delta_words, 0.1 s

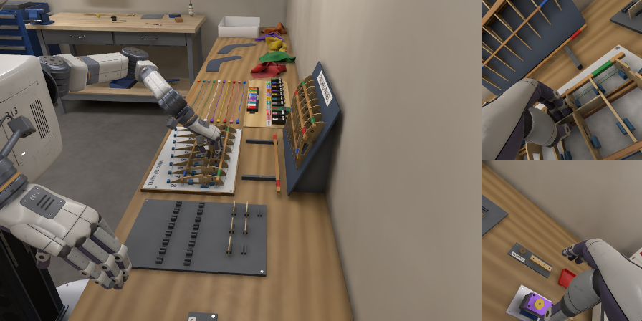R -218 383 328, 0 100 -1, 100 0 -7, 96, tips 15 -12 123, 21 106 124, 4 106 125, -13 107 122, -28 104 102. L -96 618 990, 7 100 0, -99 7 7, 8, tips 14 -34 124, 24 -58 125, 6 -58 125, -10 -42 56, -22 -41 51. Base. Camera 646, 0 54 84, 100 -1 0

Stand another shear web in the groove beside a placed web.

R right 0 L up 1 open 1t501500500i500499500m500499500r501503505l501503504 B500500500
